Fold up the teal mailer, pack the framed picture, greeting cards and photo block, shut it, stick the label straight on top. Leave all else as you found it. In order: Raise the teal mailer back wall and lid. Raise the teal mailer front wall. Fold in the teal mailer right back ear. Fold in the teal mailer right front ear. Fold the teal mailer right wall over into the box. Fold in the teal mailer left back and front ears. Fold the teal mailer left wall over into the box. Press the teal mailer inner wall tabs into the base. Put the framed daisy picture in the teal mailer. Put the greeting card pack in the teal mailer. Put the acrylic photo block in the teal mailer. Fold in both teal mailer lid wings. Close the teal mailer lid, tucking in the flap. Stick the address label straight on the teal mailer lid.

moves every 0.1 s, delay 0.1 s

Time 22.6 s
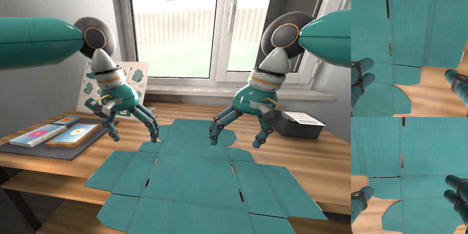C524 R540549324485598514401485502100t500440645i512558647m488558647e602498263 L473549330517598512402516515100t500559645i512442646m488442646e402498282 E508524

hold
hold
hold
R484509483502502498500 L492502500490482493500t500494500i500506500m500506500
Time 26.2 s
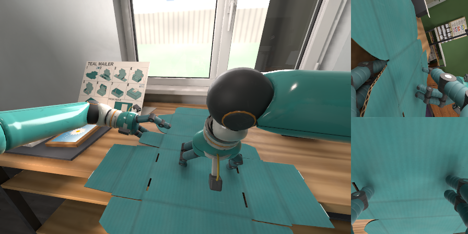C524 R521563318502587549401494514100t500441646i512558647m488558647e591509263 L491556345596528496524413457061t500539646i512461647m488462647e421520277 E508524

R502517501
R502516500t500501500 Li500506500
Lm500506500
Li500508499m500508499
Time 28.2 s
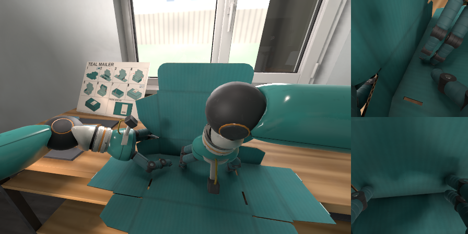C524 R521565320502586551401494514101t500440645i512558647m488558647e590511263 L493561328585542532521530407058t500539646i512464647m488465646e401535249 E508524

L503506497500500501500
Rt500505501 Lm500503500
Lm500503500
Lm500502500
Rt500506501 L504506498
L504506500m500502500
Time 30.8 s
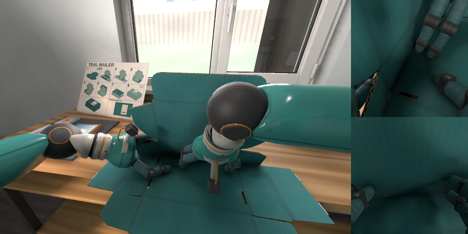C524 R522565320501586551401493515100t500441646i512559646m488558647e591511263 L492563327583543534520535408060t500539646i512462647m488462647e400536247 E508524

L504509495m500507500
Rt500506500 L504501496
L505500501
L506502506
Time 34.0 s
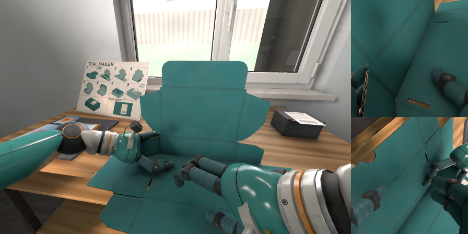C524 R510554286450565558449424541060t500460646i512536646m488536646e607529230 L494564331586541532520530407060t500539646i512462647m488461647e404536250 E508524

R477523470500515539500t500501499i500502500m500502500e482529411
R475535489500514537500i500502500 Lt500504500
R483528498500509525500t500498500 Lm500501500
R493514500
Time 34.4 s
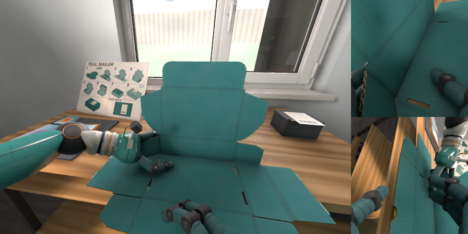C524 R502562277437537568498411546057t500462645i512537646m488537647e600543194 L494565331585541532520530407060t500539646i512462647m488461647e404536250 E508524

R501503515 Lm500501499
R505501529
R504493525497501500500
R502484510494502500500
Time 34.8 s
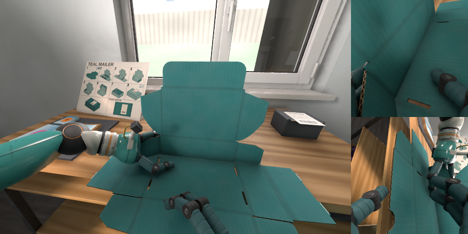C524 R502564284436532570507412546060t500461645i512538646m488538646e597545194 L494565331585541532520530407060t500539645i512462647m488463646e404536250 E508524

R500478505491504499500 Lt500504501
R501476509489505499500
R501476515486505499500
R503479522482505499500
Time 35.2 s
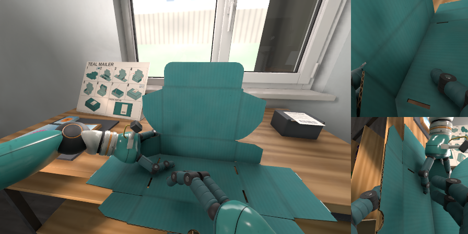C524 R502556287440542568509419558064t500457645i512538646m488538646e597545202 L494564331586541532521529407059t500538645i512462647m488462646e404536250 E508524

R504482529480505499500t500506500
R504487533479505498500t500508500e493485559
R505494536478505498500t500510500 Lt500506500
R505500537479505497500t500511500 Lt500507500m500499500
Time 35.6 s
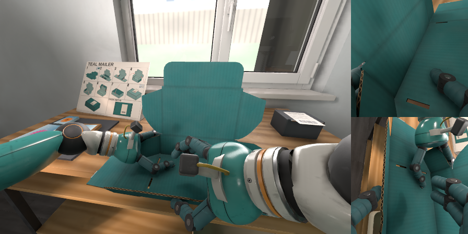C524 R504550298446562556512439579065t500456645i512538646m488538646e594541223 L494565331586541532521529407059t500538646i512462647m488462646e405536250 E508524

R505506534480504497500t500511500 Lm500499501
R504510530483503497500t500510499 Lt500507501i500501500
R504511524486503497500t500509499
R503509517489503497500 Lt500507501
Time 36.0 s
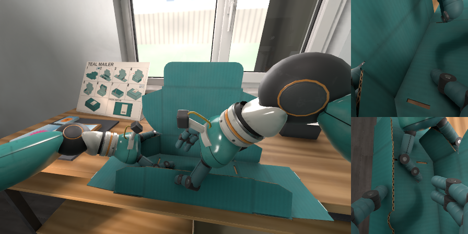C524 R505553310451578539514463592060t500460646i512538646m488538646e589534241 L494565331585541532521530407060t500538645i512462647m488461647e405536250 E508524

R501491504494502498500
R501469490 Lt500508501
R511457483 Lm500501500
R523457484t500502500
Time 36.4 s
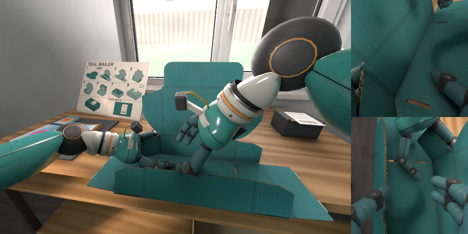C524 R506545309453582534514469594055t500466645i512538646m488538646e587530248 L494565331585541532521530407060t500538646i512462647m488461647e405536250 E508524

R520472490t500496500 Lt500508500
R509490496t500494500 Lm500501499
R502500500499500500500
hold
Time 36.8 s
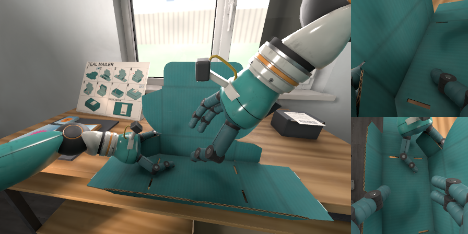C524 R512535305453582534515469594057t500463645i512538646m488538646e592526248 L494565331585541532521530407059t500538645i512462647m488463647e405536250 E508524

R503501501t500498500 Lt500509501
R523501497499504505500 Lm500499500
R546502493498508511500 Li500501500
R560504490497510515500
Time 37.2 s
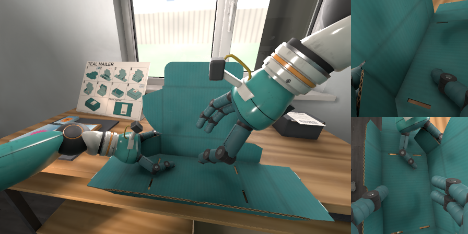C524 R519535304451580535520471594060t500461645i512538646m488538646e595527245 L494565331586540532521529407060t500539646i512462647m488463646e405536250 E508524

R561506492497511515500
R560510495497511514500 Lt500509500
R558514499497510514500
R555522504497510514500
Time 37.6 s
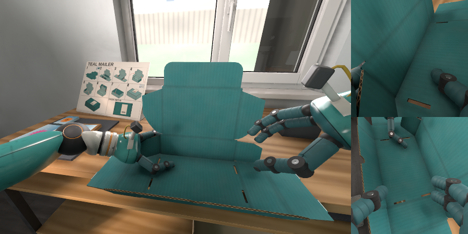C524 R545538301440569540540482590060t500461645i512538646m488538646e610531221 L494565331586541532521530407060t500539645i512462647m488462646e405536250 E508524

R550531509497511514500
R537542517497511514500
R523548525498511514500 Lm500499501
R509536536499507509500
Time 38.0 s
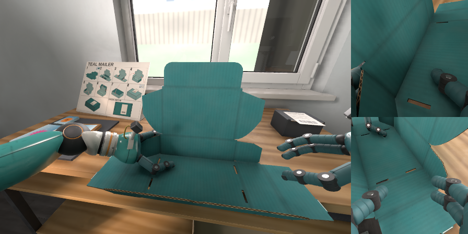C524 R562550306434559546554494584060t500461645i512538646m488538646e611534207 L494565332585541532521530407060t500539645i512462647m488462646e405536250 E508524

R499519543
R478507533
R460504511499500499500
R466500488499495498500 Lt500508501m500501500
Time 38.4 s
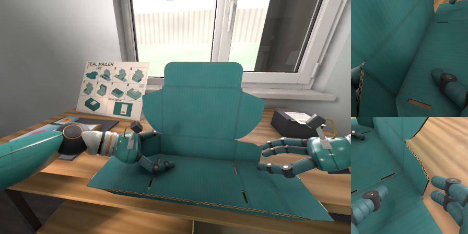C524 R561560320432554549559500581060t500461645i512538646m488538646e604537217 L494565331585541532521530407061t500539645i512462647m488461647e405536250 E508524

R485498473499489498500e503502490
R492499470499486498500
R488500474499486499500i500498500 Lt500507500m500501499
R480499481499490499500i500496500
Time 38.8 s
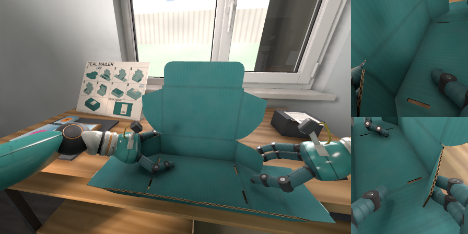C524 R551560311427557538546499589062t500461645i512541647m488538646e603538215 L494564331586541532521529407060t500539645i512462647m488462647e404536250 E508524

R472500488 Li500499500
R468500498i500495500 Lt500507501
R468500506500499500500
R472500515i500497500
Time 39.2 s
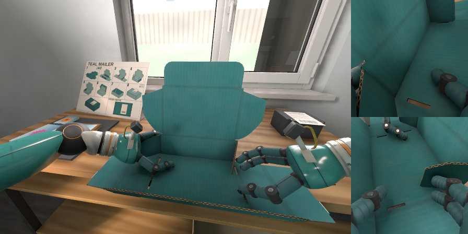C524 R539559307425557533540500592060t500461645i512538647m488538646e601540215 L494564331586541532521530407060t500539645i512462647m488463646e405536250 E508524

R478502520
R487501515
R499500506 Li500501500m500499500
R523500497i500501500
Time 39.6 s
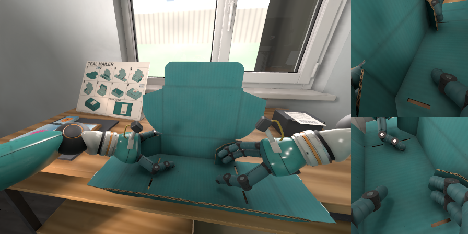C524 R531560312425557532539500592059t500461645i512535647m488538646e596540223 L494564331586541532521529407060t500539645i512461647m488463646e405536250 E508524

R546500492i500502500
R557500488i500503500 Lm500499501
R559499486
R558499482
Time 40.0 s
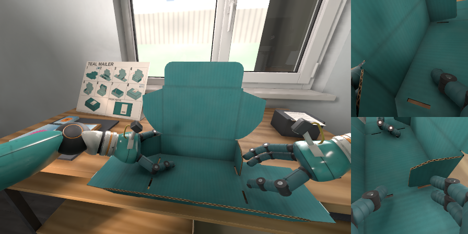C524 R550559309425557533540499592060t500461645i512537646m488538646e603538217 L494564331586541532521529407061t500539645i512462647m488461647e405536250 E508524

R553499476 Lt500506501m500501500
R529500458
R500502444e503503445
R474506464
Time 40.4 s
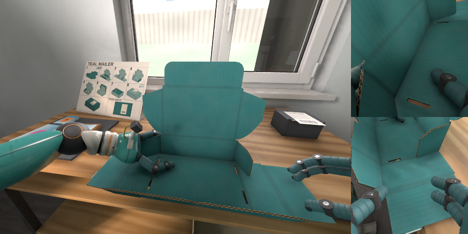C524 R567559294425558533540499592060t500461645i512538646m488538646e612534204 L494564331586541532521529407060t500539645i512462647m488461647e404536250 E508524

R460509499
R471503523
R491495532
R496490532 Li500501500
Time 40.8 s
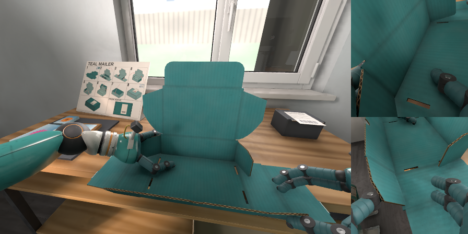C524 R556560294425557533540499592061t500460645i512538646m488538646e608537199 L494564331586541532521529407060t500539646i512462647m488462647e405536250 E508524

R488490531 Lm500501499
R477492527500495500500t500502501 Li500502500
R470495523500489500500 Lt500507500
R466499513499486500500
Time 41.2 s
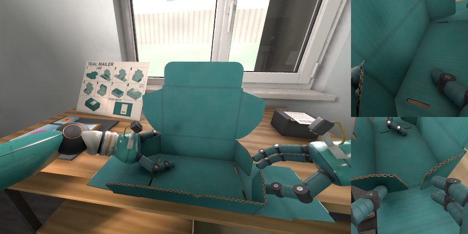C524 R550557305424557530536500593061t500460645i512538646m488538646e606537214 L494564331586541532521529407059t500538646i512462647m488463646e405536250 E508524

R465502504500487500500
R468505496500488500500t500501500
R473506491500489500500
R484504492500493500500 Li500501500m500499500
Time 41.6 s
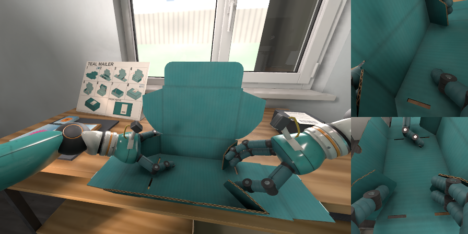C524 R534558306419558513515500599059t500462646i512538646m488538646e601536227 L494564331586541532521529407059t500539645i512462647m488463646e405536250 E508524

R494502497500497500500t500499500 Lm500499501
hold
Lt500506501
Rt500498499
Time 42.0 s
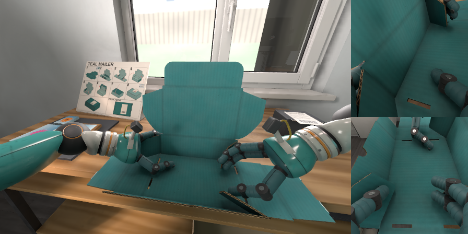C524 R532558305419557509511500599059t500462646i512538646m488538646e599536228 L494564331586541532521529407060t500539645i512462647m488462647e405536250 E508524

hold
hold
Rt500498500
R500500501 Lt500506500
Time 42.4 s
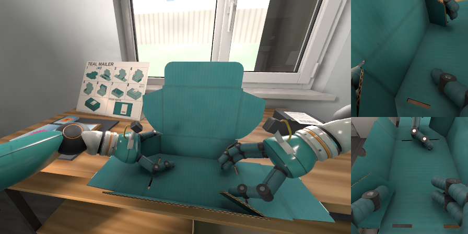C524 R532558305419557509511500599060t500461645i512538646m488538646e599536228 L494564331586541532521529407060t500539645i512462647m488462647e405536250 E508524

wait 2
R500500501t500499501 Li500500501m500501500
hold
Rt500499501
Lt500501500i500512499m500511499
Li500513498m500512499
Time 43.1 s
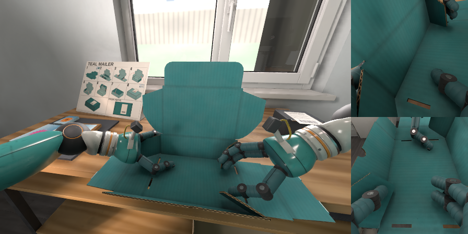C524 R532558305419557509511500599061t500460646i512538646m488538646e599536228 L494564331586541532521529407060t500539645i512461647m488462647e405536250 E508524

Ri500501501 Lt500502500i500511499
Li500505500
Lt500503500i501503500m500502500
Li501502500
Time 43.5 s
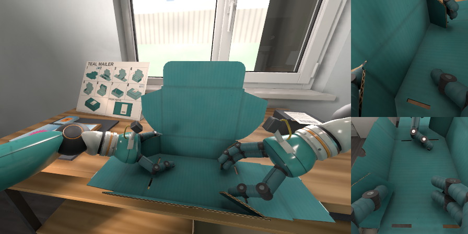C524 R532558305419557509511500599061t500460646i512538647m488538646e599536228 L494565331586540532521529407052t500539645i512468647m488472646e405536250 E508524

hold
Rt500500499i500500499
hold
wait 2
R520498498506501499500t500495500i500506500m500504500
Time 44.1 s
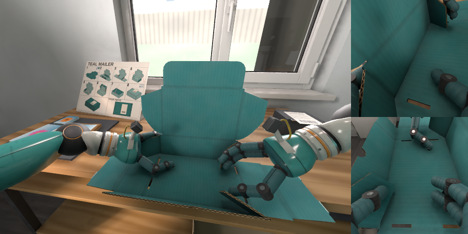C524 R532558305419557509511500599060t500461645i512538647m488538646e599536228 L494565331586540532521529407052t500539645i512467647m488472646e405536250 E508524

R541495495513502498500t500485500i500516500m500513500
R552495494516503498500t500474499i500526499m500521500
R551495494517503498500t500479500i500522500m500521500
R550495494516502498500t500488500i500512500
